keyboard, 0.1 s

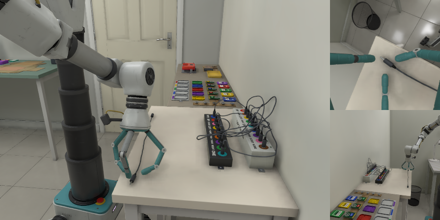R -90 424 518, -6 93 -35, 18 36 92, 48, tips 0 -30 168, 26 15 167, -26 15 167. Base. Camera 426, 0 38 93, 100 0 0

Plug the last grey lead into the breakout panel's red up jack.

> d1 f5 w1 x7 thumb 0 5 0 index -4 -3 0 middle 4 -3 0
